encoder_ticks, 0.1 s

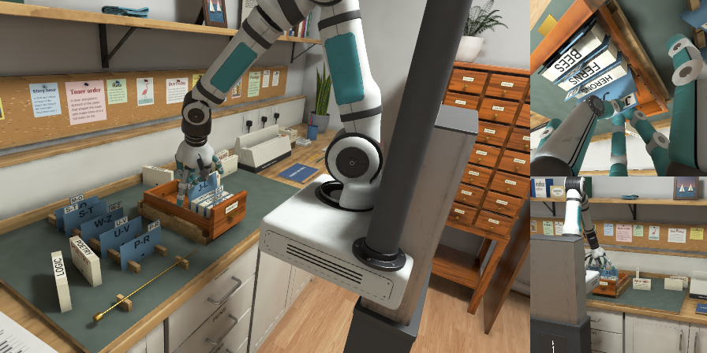R joints -12 13 129 -32 31 38, 506 24 992, 23 -23 -95, 97 4 23, 0, tips 0 -3 144, 89 -29 145, 6 8 148, -5 8 148, -89 -29 145. Torso joints 722. Base. Camera -109 714 1410, 44 -81 -39, -85 -51 10
1913,2193,3519,1686,2404,2477,0,0,-3,144,89,-29,145,6,8,148,-5,8,148,-89,-29,145,722,0,0,2048

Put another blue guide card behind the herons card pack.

1916,2205,3513,1689,2393,2472,27,0,21,124,90,-29,145,-12,-17,125,12,-17,125,-90,-29,144,722,0,0,2048
